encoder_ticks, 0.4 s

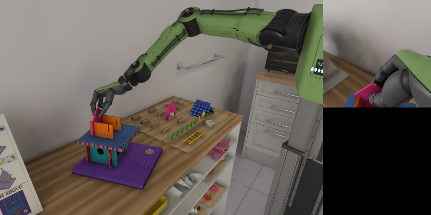R joints -40 96 89 -14 156, 506 -561 1073, 53 30 -79, 57 -82 6, 2, tips 15 37 124, 24 55 125, 7 55 125, -10 43 56. Torso joints 840. Base. Camera 809 196 1439, -57 -72 -39, -79 61 3
1598,3138,3063,1889,3824,2,15,37,124,24,55,125,7,55,125,-10,43,56,840,0,0,2048

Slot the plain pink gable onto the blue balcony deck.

1597,3137,3064,1889,3823,17,15,30,124,23,63,125,6,63,125,-10,40,61,840,0,0,2048
